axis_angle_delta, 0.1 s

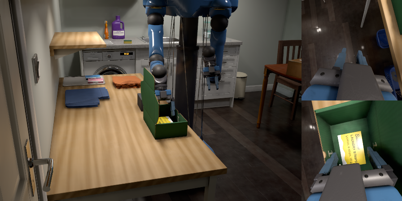R 760 -32 64, 41 20 -89, 44 -90 0, 94. L 454 209 133, 54 19 -82, 14 -98 -14, 35. Base. Camera 2074 179 626, -92 -19 -34, -21 98 1

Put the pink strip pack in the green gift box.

right position: -1.2 -0.1 3.7; rotation: -0.08 0.23 -0.97 2.1
left position: 0.0 0.0 0.0
base: 0.0 0.0 0.0
